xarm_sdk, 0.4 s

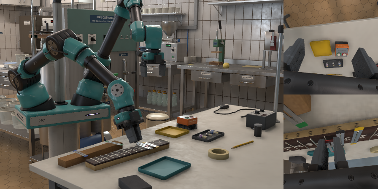R 860 -13 53, 46 9 -88, -19 98 0, 14. L 535 277 247, 0 0 -100, 0 100 0, 94. Camera 1940 -651 438, -84 52 -17, 52 85 1
right.set_servo_cartesian([859.8, -12.8, 53.0, 180.0, 28.3, -169.0])
right.set_gripper_position(130)
left.set_servo_cartesian([534.9, 277.1, 246.6, -180.0, 0.0, -180.0])
left.set_gripper_position(850)

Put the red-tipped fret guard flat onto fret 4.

right.set_servo_cartesian([862.1, -22.3, 48.9, 180.0, 28.3, -168.9])
right.set_gripper_position(104)
left.set_servo_cartesian([535.0, 277.2, 246.6, -180.0, 0.0, -180.0])
